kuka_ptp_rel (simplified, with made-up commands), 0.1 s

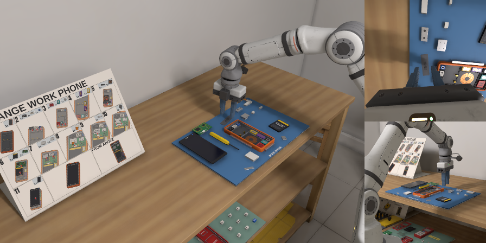R joints 9 38 79 0 62 89, 676 -96 45, 0 0 -100, -99 13 0, 31. Torso joints 347. Camera 306 948 775, 39 -72 -58, -88 -47 0

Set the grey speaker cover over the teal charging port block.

PTP_REL {A1 0.00, A2 0.17, A3 0.21, A4 0.00, A5 -0.38, A6 0.00}
